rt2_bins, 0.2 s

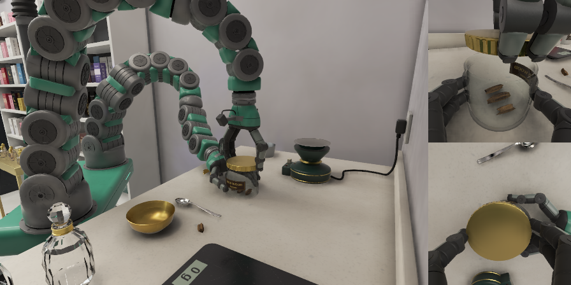R 553 -264 101, 0 0 -100, -55 83 0, 84, tips 0 -52 145, 12 48 147, -12 49 147. L 548 -240 25, 36 -90 -24, -93 -37 0, 85, tips 0 51 146, 12 -51 147, -12 -50 147. Camera 411 -890 317, 10 96 -25, 99 -11 -3

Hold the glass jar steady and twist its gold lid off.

0 130 105 128 128 128 99 116 128 125 129 128 130 129 128 130 129 128 128 128 128 128 128 113 128 128 128 128 128 128 128 128 128
